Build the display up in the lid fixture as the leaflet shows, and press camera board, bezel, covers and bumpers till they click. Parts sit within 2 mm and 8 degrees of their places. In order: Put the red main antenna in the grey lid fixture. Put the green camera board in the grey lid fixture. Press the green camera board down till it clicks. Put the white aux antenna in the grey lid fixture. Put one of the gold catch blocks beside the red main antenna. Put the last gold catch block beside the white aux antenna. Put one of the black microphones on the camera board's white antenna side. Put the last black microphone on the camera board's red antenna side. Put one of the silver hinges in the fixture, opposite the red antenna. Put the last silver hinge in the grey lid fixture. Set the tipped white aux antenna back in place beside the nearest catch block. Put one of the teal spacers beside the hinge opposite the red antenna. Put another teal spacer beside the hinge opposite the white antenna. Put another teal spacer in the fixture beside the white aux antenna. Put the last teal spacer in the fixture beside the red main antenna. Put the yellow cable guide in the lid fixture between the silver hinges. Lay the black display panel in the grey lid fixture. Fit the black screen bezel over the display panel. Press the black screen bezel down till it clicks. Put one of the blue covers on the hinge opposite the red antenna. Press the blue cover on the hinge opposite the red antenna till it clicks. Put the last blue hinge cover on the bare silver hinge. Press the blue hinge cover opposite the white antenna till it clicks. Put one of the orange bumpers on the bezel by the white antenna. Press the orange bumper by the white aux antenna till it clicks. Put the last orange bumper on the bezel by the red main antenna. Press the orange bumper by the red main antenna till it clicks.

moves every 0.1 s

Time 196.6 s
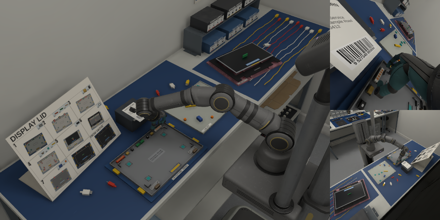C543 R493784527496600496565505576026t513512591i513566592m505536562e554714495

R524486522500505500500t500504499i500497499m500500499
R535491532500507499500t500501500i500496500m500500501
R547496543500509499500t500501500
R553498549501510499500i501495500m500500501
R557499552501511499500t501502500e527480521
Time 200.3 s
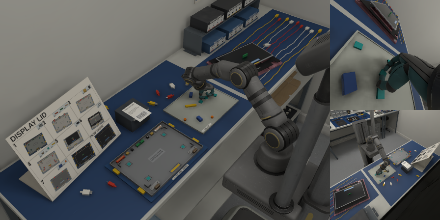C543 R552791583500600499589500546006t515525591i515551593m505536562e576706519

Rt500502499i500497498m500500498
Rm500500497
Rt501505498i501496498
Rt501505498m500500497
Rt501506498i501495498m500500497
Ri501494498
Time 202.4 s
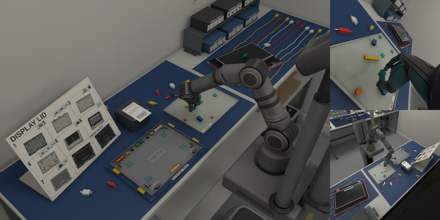C543 R533781549500600500553500585006t515525591i515551592m506538553e579689499

R460500429499468500500
R460500429499468500500
R460500429499468500500
R460500429500468500500
R460500429500468500500
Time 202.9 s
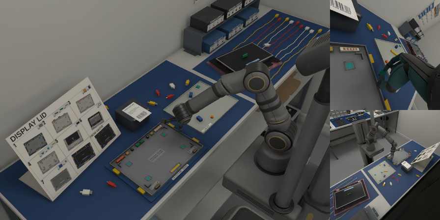C543 R516781519500600500509500600006t515525591i515551592m506538553e579686490

R460500429500468500500
R460500429499468500500
R460500429499467500500
R460499429499467501500e485508490
R461499429499467501500e483511491
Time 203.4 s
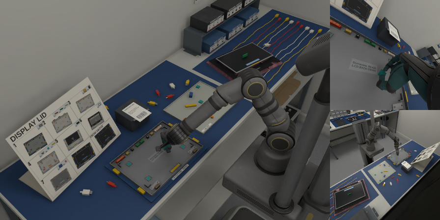C543 R500781489500600500463500593006t515525591i515551592m506538553e574688484

R461499429499468501500
R462500432499469500500
R465502437500472500500
R472506451500477500500
R480510465500483501500
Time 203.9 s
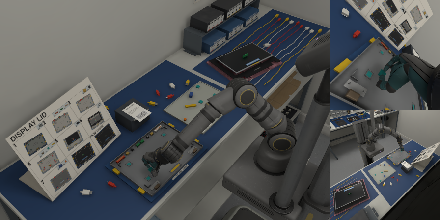C543 R486782463501600501430500571006t515525591i515551592m506538553e566694479

R489512481
R495510492
R499506499
R500503501
hold
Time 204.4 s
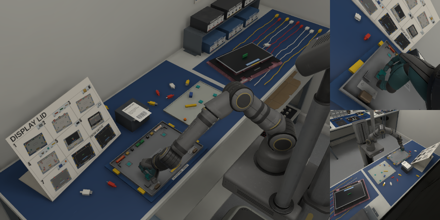C543 R484785459500600500426500567006t515525591i515551592m506538553e563697478

hold
hold
R501502502
R501505503
R502508503
R501508502
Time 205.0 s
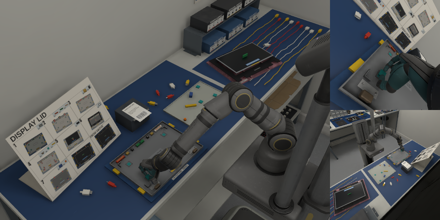C543 R484787460500600500426500567006t515525591i515551592m506538553e563698478

R501506502
hold
hold
hold
R501501501500499500500
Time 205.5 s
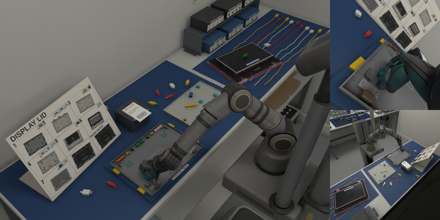C543 R484789460500600500426500567006t515525591i515551592m506538553e562698478

R501503501t501505497i500496498
R500503501t500502499i500498499
Rt500499500i500501500
Ri500501500
Rt500497500i500502500
